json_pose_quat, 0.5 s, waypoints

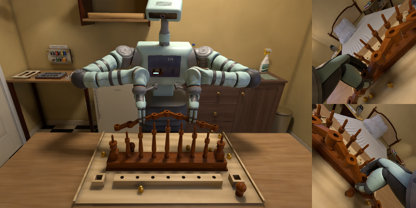R 439 -114 184, 0 0 -100, 100 0 0, 21, tips 13 20 104, 21 54 106, 6 55 105. L 437 111 184, 0 0 -100, -100 -1 0, 21, tips 13 -21 104, 20 -54 105, 5 -55 105. Base. Camera 1186 -63 611, -91 1 -42, 1 100 1
{"right": {"position": [0.439, -0.114, 0.184], "rotation": [0.002, 0.706, 0.709, 0.000], "gripper": 0.021, "thumb": [0.013, 0.020, 0.104], "index": [0.021, 0.054, 0.106], "middle": [0.006, 0.055, 0.105]}, "left": {"position": [0.437, 0.111, 0.184], "rotation": [0.001, 0.709, -0.705, -0.002], "gripper": 0.021, "thumb": [0.013, -0.021, 0.104], "index": [0.020, -0.054, 0.105], "middle": [0.005, -0.055, 0.105]}, "base": [0.000, 0.000, 0.000]}

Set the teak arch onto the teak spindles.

{"right": {"position": [0.528, -0.115, 0.235], "rotation": [0.002, 0.709, 0.706, -0.001], "gripper": 0.006, "thumb": [0.014, 0.035, 0.101], "index": [0.019, 0.045, 0.103], "middle": [0.006, 0.049, 0.102]}, "left": {"position": [0.528, 0.110, 0.235], "rotation": [-0.001, 0.706, -0.708, 0.000], "gripper": 0.007, "thumb": [0.014, -0.034, 0.101], "index": [0.019, -0.047, 0.103], "middle": [0.005, -0.048, 0.102]}}
